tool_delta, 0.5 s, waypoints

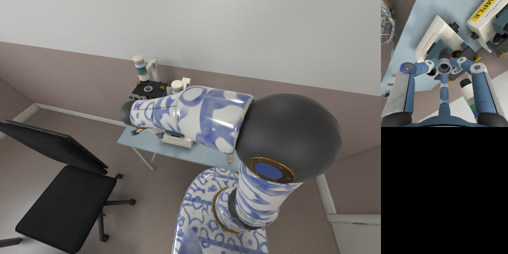R -121 488 341, 12 88 46, 5 -47 88, 27, tips 0 -22 146, 18 10 146, -19 10 145. Base. Camera 717, 0 83 56, 100 0 0

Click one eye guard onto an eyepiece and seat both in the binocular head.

R500500512500500500484t500524487i472483481m529484481 B500500500
